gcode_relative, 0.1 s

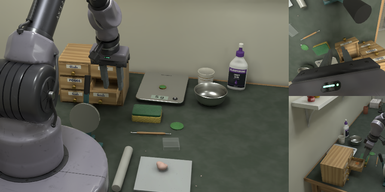R 575 -47 885, 25 -2 -97, 5 100 0, 36. Camera -734 -372 1600, 86 15 -49, 18 -98 1

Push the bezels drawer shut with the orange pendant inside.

G91 G1 X-6.4 Y7.6 Z-3.4 A0.0 B1.5 C1.1 S35.8
